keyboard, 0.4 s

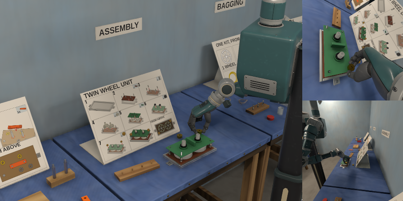R 217 912 1539, 0 100 -1, -100 0 -6, 18, tips 15 30 124, 23 63 125, 6 63 125, -10 40 60, -21 40 54. Base. Camera 980, 0 45 89, 100 -1 0

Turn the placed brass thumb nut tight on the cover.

> d1 e23 x1 thumb -2 -8 2 index 0 3 1 middle 0 4 1 little 0 0 1
